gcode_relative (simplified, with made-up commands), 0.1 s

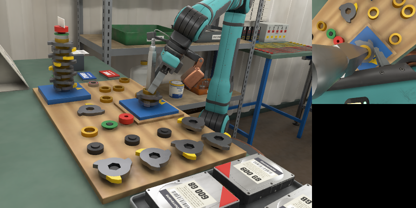R 515 288 959, 44 -11 -89, -32 -95 -4, 58. Camera 833 1107 1255, -35 -86 -38, -93 35 8

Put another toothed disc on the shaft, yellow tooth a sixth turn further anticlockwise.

G91 G1 X-4.2 Y3.0 Z5.9 A0.0 B0.0 C-0.5 S58.0
